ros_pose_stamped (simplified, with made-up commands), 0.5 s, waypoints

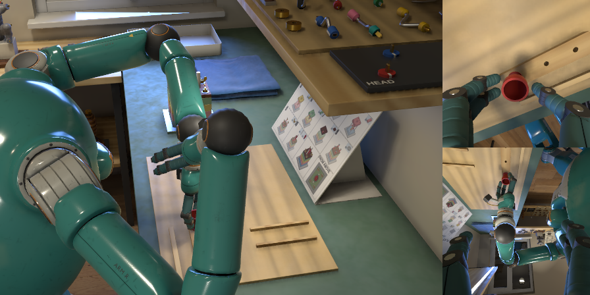R 302 -243 332, 8 76 -64, -100 10 -1, 126, tips 0 -75 146, 12 74 147, -12 74 147. L 359 -81 58, -1 0 -100, -69 -72 0, 45, tips 0 32 145, 12 -31 146, -12 -31 147. Base. Camera -11 -1049 877, 35 78 -52, 91 -42 0
right_pose: {position: {x: 0.3023, y: -0.2429, z: 0.3320}, orientation: {x: -0.610, y: 0.670, z: 0.282, w: 0.315}}
right_gripper: {position: 0.1261}
right_thumb: {thumb_x: 0.0000, thumb_y: -0.0749, thumb_z: 0.1456}
right_index: {index_x: 0.0115, index_y: 0.0737, index_z: 0.1467}
right_middle: {middle_x: -0.0115, middle_y: 0.0737, middle_z: 0.1467}
left_pose: {position: {x: 0.3594, y: -0.0807, z: 0.0579}, orientation: {x: 0.927, y: -0.374, z: -0.003, w: 0.001}}
left_gripper: {position: 0.0455}
left_thumb: {thumb_x: 0.0000, thumb_y: 0.0317, thumb_z: 0.1454}
left_index: {index_x: 0.0115, index_y: -0.0309, index_z: 0.1464}
left_middle: {middle_x: -0.0115, middle_y: -0.0309, middle_z: 0.1469}
base: {forward: 0.0000, left: 0.0000, turn_left: 0.000}

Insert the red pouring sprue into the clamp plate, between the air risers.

right_index: {index_x: 0.0115, index_y: 0.0736, index_z: 0.1468}
right_middle: {middle_x: -0.0115, middle_y: 0.0736, middle_z: 0.1468}
left_pose: {position: {x: 0.3596, y: -0.0807, z: 0.0583}, orientation: {x: 0.927, y: -0.374, z: -0.003, w: 0.001}}
left_gripper: {position: 0.0164}
left_thumb: {thumb_x: 0.0000, thumb_y: 0.0220, thumb_z: 0.1454}
left_index: {index_x: 0.0115, index_y: -0.0214, index_z: 0.1464}
left_middle: {middle_x: -0.0115, middle_y: -0.0196, middle_z: 0.1469}
base: {forward: 0.0000, left: 0.0003, turn_left: 0.000}
